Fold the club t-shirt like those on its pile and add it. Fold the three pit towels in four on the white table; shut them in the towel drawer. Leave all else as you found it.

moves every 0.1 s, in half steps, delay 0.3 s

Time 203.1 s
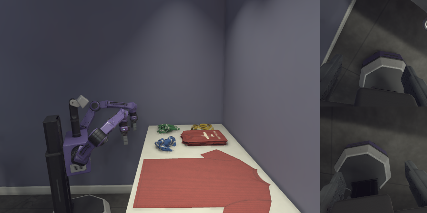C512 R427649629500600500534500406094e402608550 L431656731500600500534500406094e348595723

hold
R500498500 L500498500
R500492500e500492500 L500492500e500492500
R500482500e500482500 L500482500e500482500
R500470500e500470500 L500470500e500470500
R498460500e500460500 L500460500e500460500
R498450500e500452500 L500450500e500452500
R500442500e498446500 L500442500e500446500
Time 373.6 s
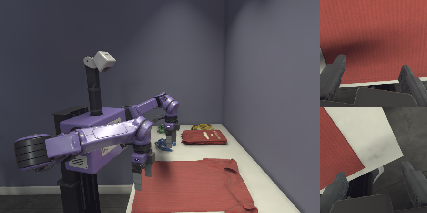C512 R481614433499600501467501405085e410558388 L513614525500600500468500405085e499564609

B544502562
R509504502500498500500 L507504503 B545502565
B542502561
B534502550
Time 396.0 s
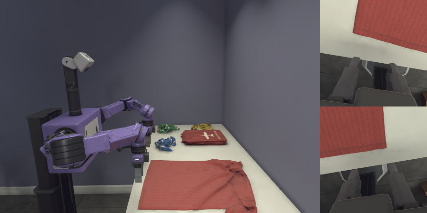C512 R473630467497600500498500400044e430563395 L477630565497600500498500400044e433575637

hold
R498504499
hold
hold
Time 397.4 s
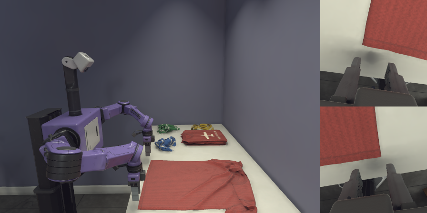C512 R469651462500600501496501400040e429571392 L477651574499600499494499400040e428582641

R506522501 L511522502
R502516500 L504514501
R500512500 L500512500
R500512500 L500512500
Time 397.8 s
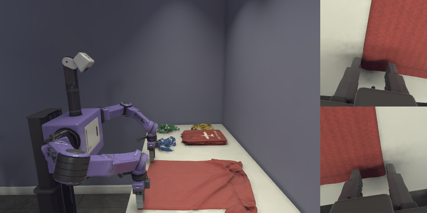C512 R473659462500600502493502400040e433574394 L482659574499600498490498401040e432585639

R500512500 L500512500
R500510500 L500510500
hold
hold
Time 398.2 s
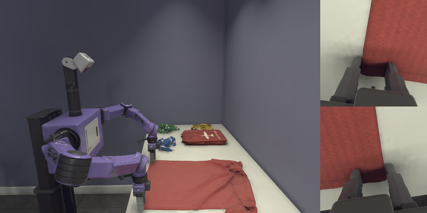C512 R474662462500600503493503400040e433575394 L483662574500600498490498401040e432585638

hold
R501502504500500500492 L499502496500500500492
R501502506500500500490 L499502494500500500490
R500502508500500500493 L500502492500500500494
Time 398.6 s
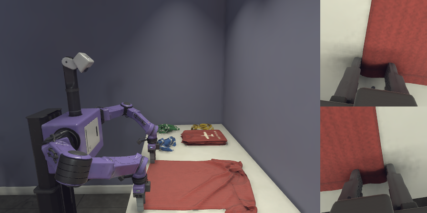C512 R474663462500600503493503400040e434576394 L483663574500600498490498401040e432586638

R500502510500500500490 L500502490500500502490
R500504510 L500504490
R500504510498500500492 L500504490500500500493
R500504510 L498504490
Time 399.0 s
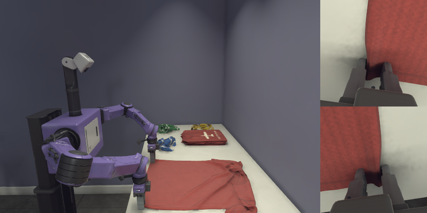C512 R474663463500600503493503400026e434576395 L483663574500600498490498401026e433586638

R500504510500500502496 L498504490500500500495
R500504510 L497504488
R500504510 L499504488
hold
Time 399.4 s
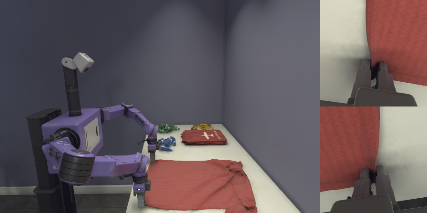C512 R474663464501600502493502400012e436575396 L483663572500600498490498401013e434585637

hold
hold
hold
R500504502
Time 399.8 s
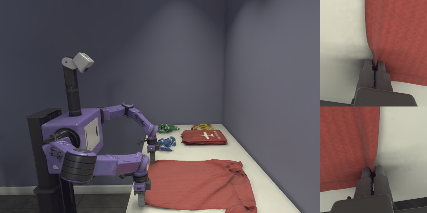C512 R474663466500600503494503400008e437575397 L483663571500600498490498401007e435585637

L500504498
hold
R500504502
hold
hold
hold
hold
hold
hold
L500504498
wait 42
R511482495499500496500 L501482496499498496500e496502501
R522458489498498492500 L506458492500494492500e491496506
R533424484497496486495e479478489 L514426490501492487495
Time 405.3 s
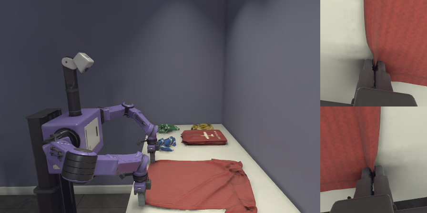C512 R474663466500600503493503400008e437575397 L483663570500600498490498401007e435585636

R541400482496494484500e474468488 L519400491503490485500
R545384483496496484500e475466490 L523384492503492485500
R548378486497496486500 L527378494503492487500
R549378490497496486500 L530378495501494485500
